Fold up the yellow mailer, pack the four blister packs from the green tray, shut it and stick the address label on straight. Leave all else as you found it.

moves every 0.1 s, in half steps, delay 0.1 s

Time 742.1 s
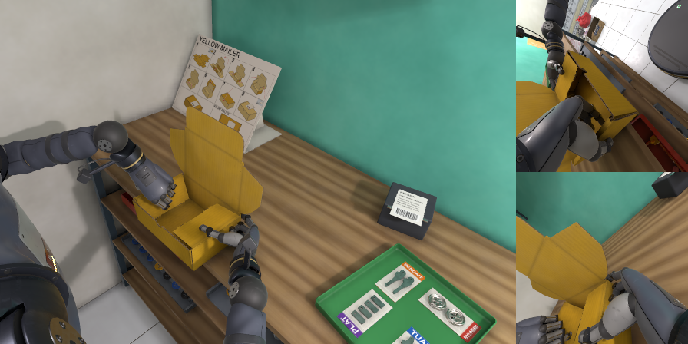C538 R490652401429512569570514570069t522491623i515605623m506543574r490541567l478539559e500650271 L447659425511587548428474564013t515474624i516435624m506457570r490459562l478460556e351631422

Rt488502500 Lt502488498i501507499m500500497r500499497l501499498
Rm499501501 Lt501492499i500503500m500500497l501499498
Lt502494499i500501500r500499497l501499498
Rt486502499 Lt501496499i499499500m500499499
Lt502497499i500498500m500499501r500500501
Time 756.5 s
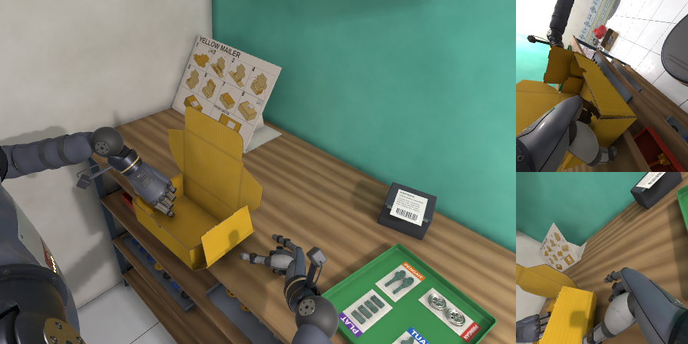C538 R513650381421518559561529573071t515489623i515605623m507543574r490541567l478539559e511638259 L448663424523590536427492567037t515489624i515418625m506457574r490460566l479461559e345631417

Li503497501
hold
R505504504
Li503496501
R505504504
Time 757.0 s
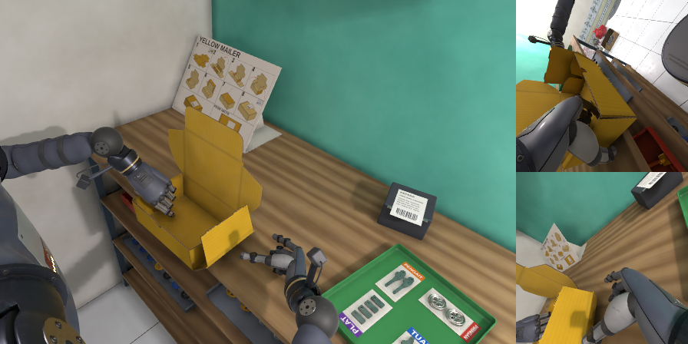C538 R513650382421518559561529574071t515488623i515605623m507543574r490541567l478539559e511639259 L448663424523590536427492567037t515489624i515418625m506457574r490460566l479461559e345631417

Lt501498501
hold
hold
hold
Lt501497500
Li503495501
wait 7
Lt500499500i502494500
hold
hold
Lt501499499i503494500
hold
hold
Li503493500
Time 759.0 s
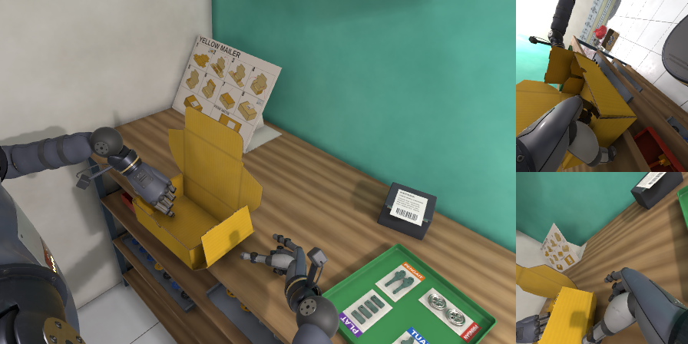C538 R513650382421518559561529574071t515488623i515605623m507543574r490541567l478539559e511639260 L448663424524590536427492567037t515489624i515418625m506457574r490460566l479461559e345631416

hold
Lt501498501i503493501
hold
hold
Lt500498501
Li503493501
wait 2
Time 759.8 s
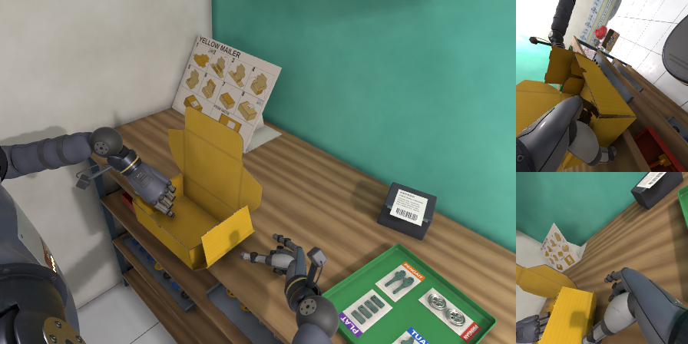C538 R513650382421518559561529574071t515488623i515605623m507543574r490541567l478539559e511639260 L448663424524590536427493568037t515490625i515418625m506457574r490460566l479461559e344631416

hold
L501526502505498507500
Li503492500
hold
Lt501498500
hold
L502526499
Li503493501
Lt502498500
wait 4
Li503492500
hold
hold
hold
Lt500499499
hold
Li503492501
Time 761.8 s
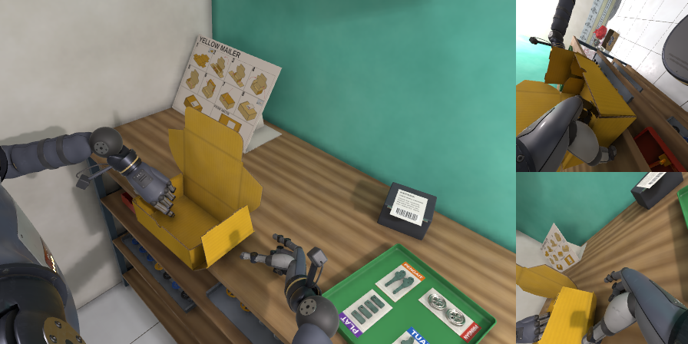C538 R513650382421518559561529574071t515488623i515605623m507543574r490541567l478539559e511639260 L448663424524590536427493568036t515489624i515418625m506457574r490460566l479461559e344631416

hold
Lt500500501
Li503491500
hold
Li504490500
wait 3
Lt501498500
hold
hold
Lt502498501
hold
hold
Li503490500
